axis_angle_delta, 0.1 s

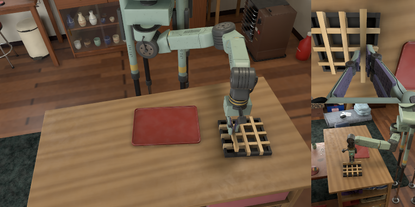R 644 390 71, -1 0 -100, 18 -98 0, 11. Base. Camera 1330 286 906, -67 -18 -72, -17 98 -8

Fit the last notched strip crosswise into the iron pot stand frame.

position: 0.1 0.0 -0.4; gripper: 0.0
base: 0.0 0.0 0.0
